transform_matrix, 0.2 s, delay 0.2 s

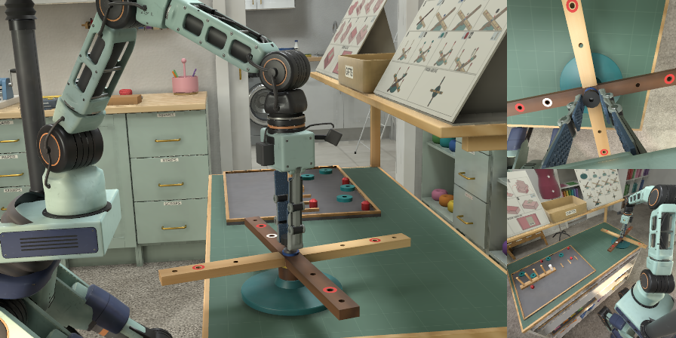R 464 -336 858, 0 0 -100, 29 -96 0, 32. Base. Camera 336 -1324 1204, 7 97 -22, 100 -8 -4
matrix: 0.958 0.285 0.002 0.464 0.285 -0.958 0.001 -0.336 0.002 0.000 -1.000 0.858; gripper: 0.032
base: 0.000 0.000 0.000

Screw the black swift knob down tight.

matrix: 0.964 -0.267 0.003 0.464 -0.267 -0.964 0.000 -0.335 0.003 -0.001 -1.000 0.859; gripper: 0.022
